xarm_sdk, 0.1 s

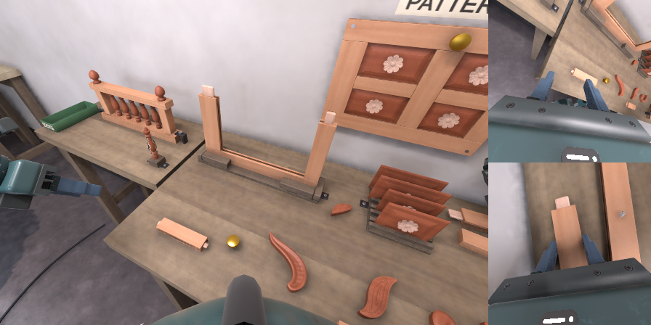R 395 -685 23, -26 -54 -80, -90 43 -1, 47. L 392 321 176, 44 -44 -79, -26 -90 35, 58. Base. Head 0 42. Camera 113 0 503, 74 0 -67, 0 -100 0
right.set_servo_cartesian([395.3, -685.3, 22.8, -179.5, -36.9, -116.0])
right.set_gripper_position(366)
left.set_servo_cartesian([391.9, 321.2, 175.8, 155.8, -30.4, -3.3])
left.set_gripper_position(445)
base.move(0.0, 0.0, 0.0)
head.move(0.0, 42.0)

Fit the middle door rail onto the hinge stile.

right.set_servo_cartesian([395.3, -684.2, 42.8, -179.5, -36.9, -116.0])
right.set_gripper_position(289)
head.move(0.0, 41.9)
